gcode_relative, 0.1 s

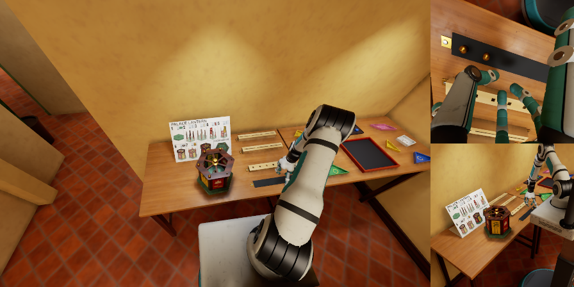R 484 -329 902, 0 0 -100, 55 84 0, 28, tips 0 -22 146, 111 -37 130, 13 18 146, -13 17 147, -111 -36 131. Base. Camera 19 174 1816, 64 -8 -76, -13 -99 0

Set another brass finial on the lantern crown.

G91 G1 X-4.5 Y-12.2 Z-6.8 A0.2 B0.0 C-0.2 S27.7
